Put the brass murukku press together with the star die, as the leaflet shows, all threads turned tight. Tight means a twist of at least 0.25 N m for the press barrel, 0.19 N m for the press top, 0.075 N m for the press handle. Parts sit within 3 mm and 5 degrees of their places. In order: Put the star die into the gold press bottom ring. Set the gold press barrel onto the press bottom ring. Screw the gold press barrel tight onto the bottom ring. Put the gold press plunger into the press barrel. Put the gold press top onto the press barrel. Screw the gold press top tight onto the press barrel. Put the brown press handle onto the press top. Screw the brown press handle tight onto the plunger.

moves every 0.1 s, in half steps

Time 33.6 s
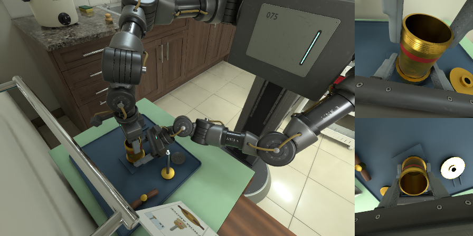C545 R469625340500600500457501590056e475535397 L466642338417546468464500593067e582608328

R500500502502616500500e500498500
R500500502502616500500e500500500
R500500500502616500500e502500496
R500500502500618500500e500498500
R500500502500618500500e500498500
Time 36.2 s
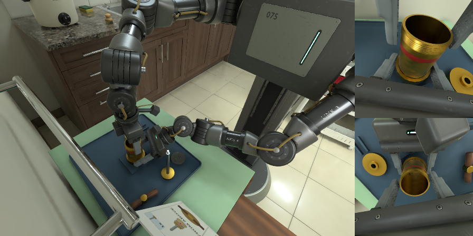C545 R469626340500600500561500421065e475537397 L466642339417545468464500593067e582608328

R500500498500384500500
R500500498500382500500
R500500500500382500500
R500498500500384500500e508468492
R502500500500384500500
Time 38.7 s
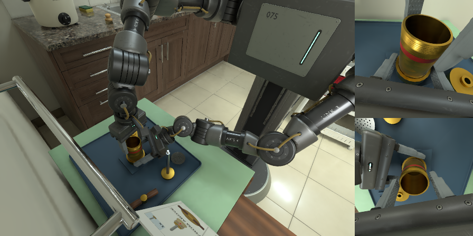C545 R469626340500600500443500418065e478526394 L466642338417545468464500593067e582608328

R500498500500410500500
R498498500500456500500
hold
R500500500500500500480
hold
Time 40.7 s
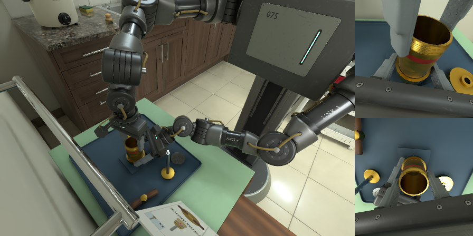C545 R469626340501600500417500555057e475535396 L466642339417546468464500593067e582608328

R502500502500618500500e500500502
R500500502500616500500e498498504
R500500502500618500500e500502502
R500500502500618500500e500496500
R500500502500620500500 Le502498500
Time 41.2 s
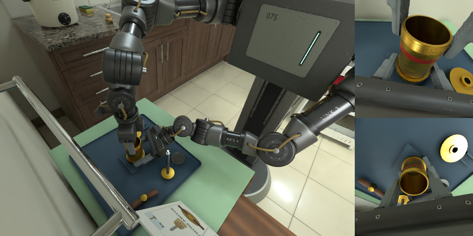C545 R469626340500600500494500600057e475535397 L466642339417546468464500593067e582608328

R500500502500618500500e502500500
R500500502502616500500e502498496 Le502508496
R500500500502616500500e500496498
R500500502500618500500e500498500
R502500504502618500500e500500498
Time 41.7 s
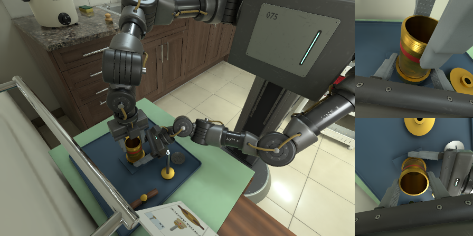C545 R469626339500600499587500549057e475535397 L466642338417545468464500593067e582608328

R500500502502618500500e500496498
R500500500502618500500e500498498
R500500502500618500500e500500500
R500500502500618500500e500498498 Le502500500
R500500502500618500500
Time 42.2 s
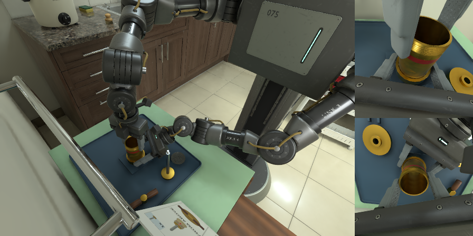C545 R469626340500600499591500459057e475534397 L466642339417546468464500593067e582607328

R502500502502618500500e498516500
R500500500500590498500
R500500502500546500500
R502500502
hold
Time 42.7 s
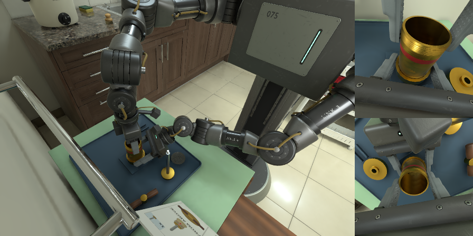C545 R469626340499600500542500409057e475537397 L466642339417545468464500593067e582608328

hold
R502500500502500500510
R502500500500500500508
hold
R500500500500498500500
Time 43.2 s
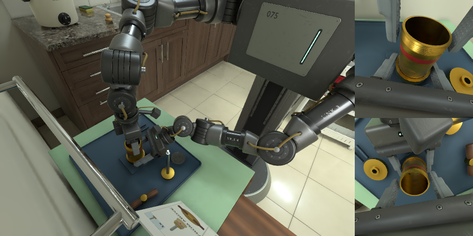C545 R469626340500600500542500409065e475537397 L466642339417546468464500593067e582608328

R500500500500488500500
R500498500500450500500
R500498500500408500500
R500500500500386500500e509472490
R500500500502382500500
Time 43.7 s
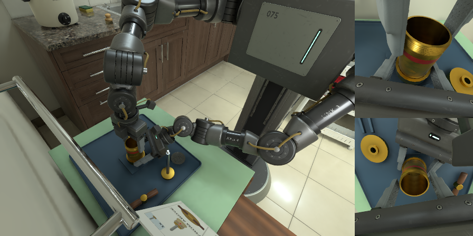C545 R469626340500600500582500442065e475534396 L466642339417545468464500593067e582608328

R500498498500382500500
R502500500500382500500
R502500500500382500500e511470491
R500500500500382500500e508480492
R500498500500384500500
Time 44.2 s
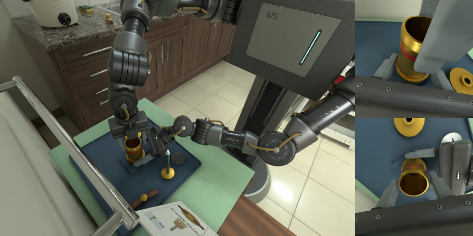C545 R469626340500600500587500550065e477528394 L466642339417545468464500593067e582608328

R500498500500384500500e500498500
R500500500500384500500e498504502
R500500500500382500500
R500500500500382500500e500500500
R500498498500382500500e500502500
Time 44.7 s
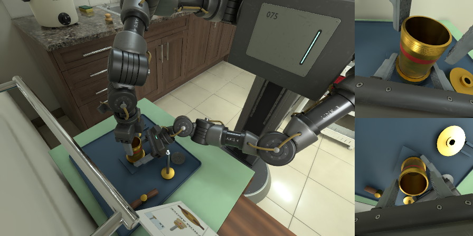C545 R469626340500600500513500599065e477527394 L466642338417545468464500593067e582608328

R502502500500384500500
R500500500500382500500e500500500
R500498500500382500500e498504502
R500500502500382500500
R500500500500382500500e500496502
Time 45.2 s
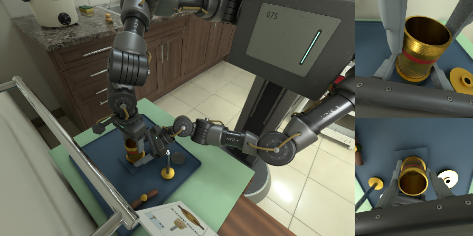C545 R469626340500600500416500554065e478527394 L466642338417545468464500593067e582608328

R502500500500380500500e498500504
R500500500500382500500e498506502
R500500500500384500500e500500500
R500500500500382500500e500500500
R500500500500382500500e500500500
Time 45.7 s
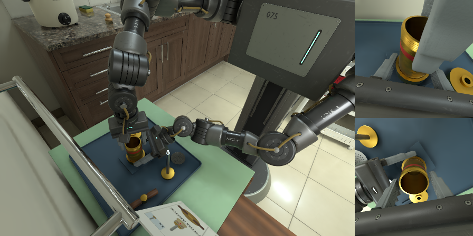C545 R469626340500600500410500456065e478527394 L466642338417545468464500593067e582608328

R500500500500382500500e500500500
R500500500500384500500
R500498500500382500500
R502498500500394500500
R500498500500432500500
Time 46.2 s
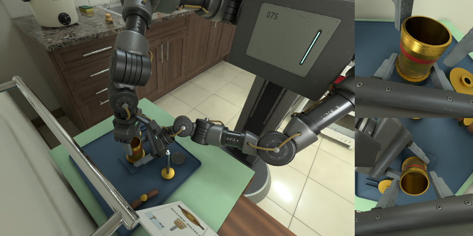C545 R469626340500600500485500401065e479524393 L466642338417545468464500593067e582608328

hold
R500500500500496500500
R500500500500500500480
hold
hold
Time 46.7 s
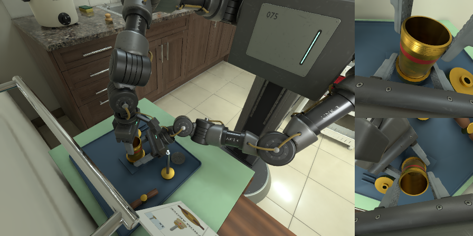C545 R469626340500600500491500400056e479523393 L466642339417546468464500593067e582608328

hold
R500500502500512500500
R500500500500550500500
R500500500500592500500
R500500500500614500500
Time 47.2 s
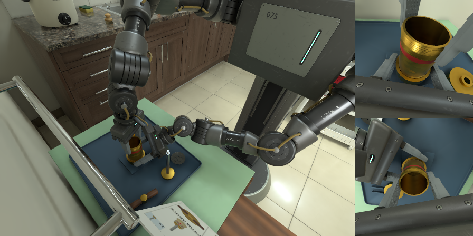C545 R469626340500600500451500413056e478525393 L466642339417546468464500593067e582608328

R500500502500618500500
R500500502500618500500
R500500502500618500500
R500500500500618500500
R500500500500618500500
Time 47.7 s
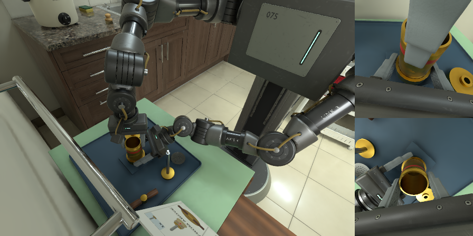C545 R469626340500600500400500497056e476533396 L466642339417546468464500593067e582608328

R502500500500618500500e492518508
R502500502500618500500e498510504 L500500498500500502500
R502500502500616500500e502500500
R500500500500618500500e498502502
R500500500500618500500e500496500
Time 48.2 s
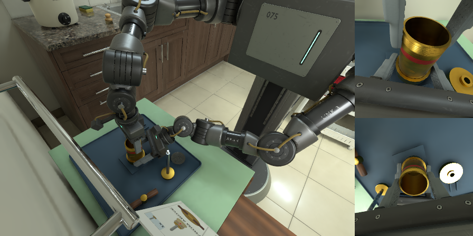C545 R469626340500600500446500584056e475535396 L466642339417545468464500593067e582608328

R500500500500618500500e498500502
R502500502500616500500e502500500
R502500502500616500500e500496502
R500500502500618500500 Le500500500
R500500502500618500500e500500500
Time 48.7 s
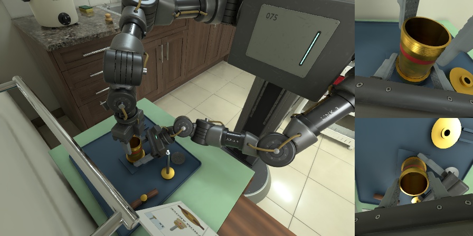C545 R469626340500600499534501594056e475535397 L466642339417545468464500593067e582609328

R500500502500618500500e500498500
R502500502502616500500e502500496
R502500502502618500500e502498496
R500500500500618500500
R500500502500618500500e500498500
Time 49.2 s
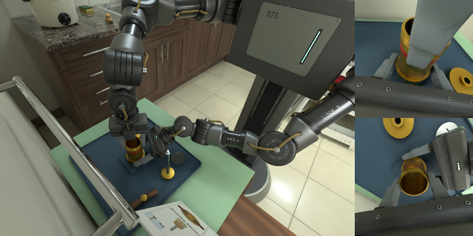C545 R469626340499600500600501509056e475535397 L466642339417545468464500593067e583608328

R500500502500620498500e500498500
R500500502500618500500e500496500
R500500502500616500500
R500500502500616500500
R500500502500608498500
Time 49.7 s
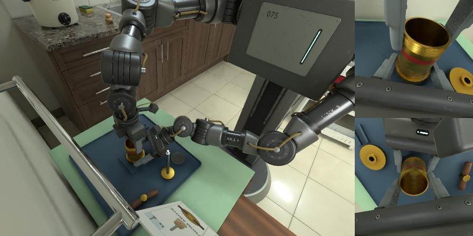C545 R469627340500600500560500420056e475537397 L466642339417545468464500593067e583608328

R500500502500570500500
hold
hold
R500500502500500500510
R500500500500500500509
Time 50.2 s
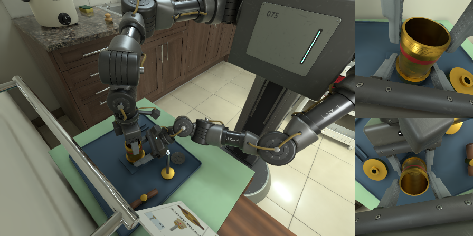C545 R469627340500600500542500409059e475540397 L466642339417545468464500593067e582608328

R502500500e500492500
R502500498500498500500
hold
R500498500500472500500
R500498500500430500500
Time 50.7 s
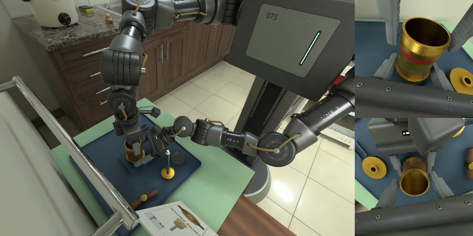C545 R469627340500600500553500415065e475538397 L466642338417545468464500593067e582609328

R500498500500400500500
R500500498500390500500e506474492
R500502500502388500500
R500500500500388500500
R500500500500388500500
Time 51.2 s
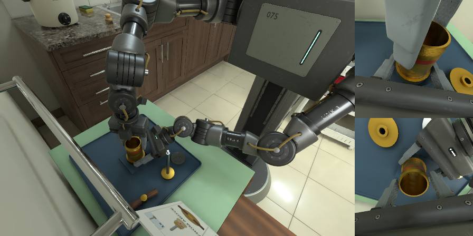C545 R469627340500600500600500494065e476533396 L466642338417545468464500593067e582608328

R500498500500388500500
R502500500500388500500e511472489
R502500500500388500500
R498498500500388500500e504486496
R500498500500388500500e500500500
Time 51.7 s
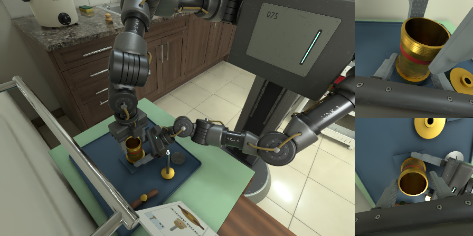C545 R469626340500600500560500580065e477527394 L466642338417545468464500593067e582608328

R500500500500390500500e498506502
R500500500500390500500
R500500500500388500500e500500500
R500500500500388500500
R500502500500388500500e498500504
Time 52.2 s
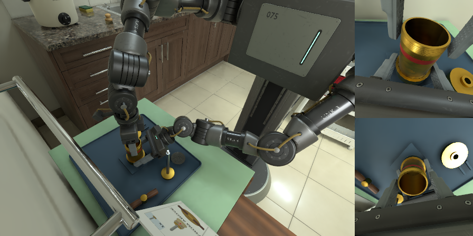C545 R469627340500600500469500595065e478527394 L466642338417545468464500593067e582608328

R500498500500388500500e498500504
R502500500500388500500e498504502
R500500500500388500500e500500500
R500500500500416500500
R500500500500458500500
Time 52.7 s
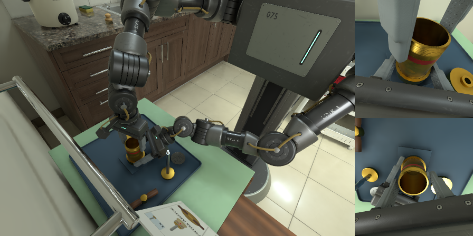C545 R469627340500600500408500539065e478527394 L466642338417545468464500593067e582608328

hold
R500500500500500500480
hold
hold
hold
hold
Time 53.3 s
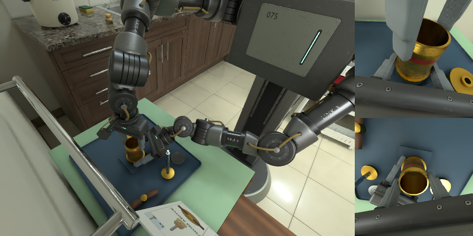C545 R469627340500600500407500537056e478527394 L466642338417545468464500593067e582608328

R500500500500526500500
R500500500500564500500
R500500500500594500500
R500500500500604500500
R500500502500606500500
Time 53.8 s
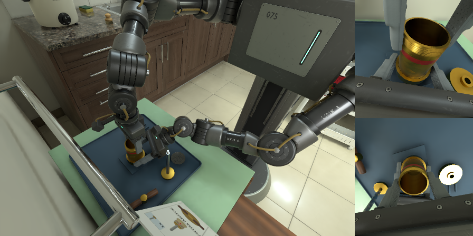C545 R469627340500600500434500575056e476531395 L466642338417545468464500593067e583608328

R498500502500606500500
R498500502500606500500
R498500502500606500500e496510506
R500500502500596500500
R500500502500578500500e498500502
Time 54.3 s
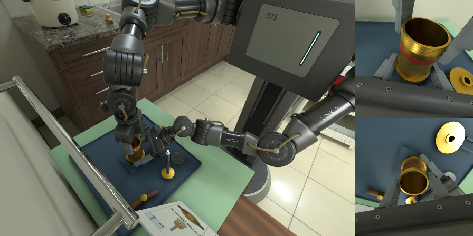C545 R469627340500600500526500596056e475536396 L466642339417545468464500593067e582609328

R500500502500562500500e500494500
R500500502500552500500
R500500502500542500500
R498500502500536500500
R498500502500524500500
